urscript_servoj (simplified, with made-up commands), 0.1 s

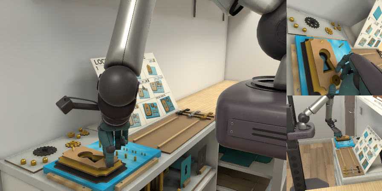R joints -5 53 32 123 81 -60 -19, 414 115 46, 0 0 -100, 72 -70 0, 19, tips 17 23 107, 17 70 108, 7 44 74, -10 40 66, -21 39 59. Torso joints 791. Base. Camera 7 582 346, 53 -82 -22, -84 -55 0
servoj([-0.0933, 0.9254, 0.5639, 2.1469, 1.4201, -1.0416, -0.3359])
rq_move(205)
set_thumb([0.017, 0.023, 0.107])
set_index([0.017, 0.070, 0.108])
set_middle([0.007, 0.044, 0.074])
set_ring([-0.010, 0.040, 0.066])
set_little([-0.021, 0.039, 0.059])
set_torso([0.791])
set_base([0.000, 0.000, 0.0000])

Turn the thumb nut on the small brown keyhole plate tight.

servoj([0.0312, 0.8734, 0.4810, 2.3158, 0.7395, -0.8359, -0.4659])
set_index([0.017, 0.071, 0.107])
